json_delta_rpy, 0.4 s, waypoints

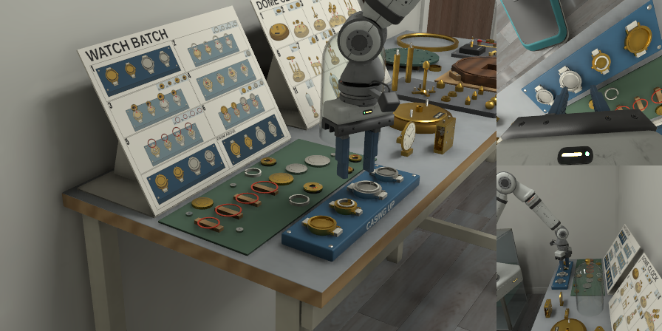R 427 275 70, -1 -1 -100, 18 98 -1, 42. Camera -326 1073 565, 73 -55 -41, -61 -80 -1

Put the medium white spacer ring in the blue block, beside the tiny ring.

{"arm": {"position": {"x": 43.8, "y": 56.3, "z": -12.1}, "rotation": {"roll": 0.6, "pitch": 0.2, "yaw": 44.8}}}
